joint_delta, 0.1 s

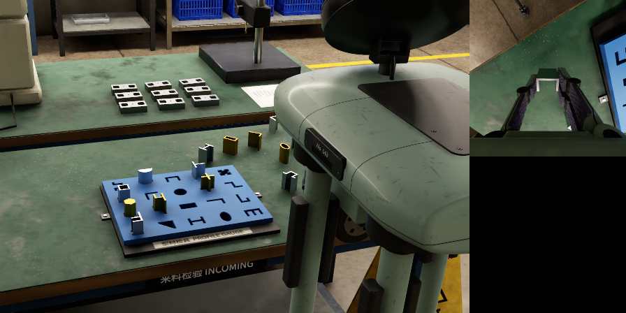R joints 88 95 -75 138 -75 96 -101, 521 -96 53, 0 0 -100, 46 89 0, 35. Torso joints 620. Base. Camera -737 597 851, 84 -31 -44, -33 -94 4

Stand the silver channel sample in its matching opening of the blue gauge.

R442557541454564499647490 B500500500
